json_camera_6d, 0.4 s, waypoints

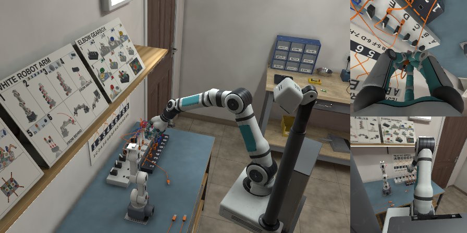R -155 109 1775, -61 65 45, -39 24 -89, 11, tips 0 -12 144, 10 -3 144, 7 10 144, -5 15 146, -15 -10 146. Base. Camera 1289, 5 -85 -53
{"arm": {"position": [-0.155, 0.109, 1.775], "rotation": [0.688, 0.718, -0.108, -0.391, 0.241, -0.889], "gripper": 0.011, "thumb": [0.000, -0.012, 0.144], "index": [0.010, -0.003, 0.144], "middle": [0.007, 0.010, 0.144], "ring": [-0.005, 0.015, 0.146], "little": [-0.015, -0.010, 0.146]}, "base": [0.000, 0.000, 0.000]}

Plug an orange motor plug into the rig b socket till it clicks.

{"arm": {"position": [-0.211, 0.153, 1.764], "rotation": [0.638, 0.746, -0.194, -0.463, 0.170, -0.870], "gripper": 0.000, "thumb": [0.000, -0.012, 0.144], "index": [0.007, -0.002, 0.143], "middle": [0.005, 0.007, 0.143], "ring": [-0.005, 0.007, 0.143], "little": [-0.011, -0.004, 0.143]}, "base": [0.000, 0.000, 0.000]}
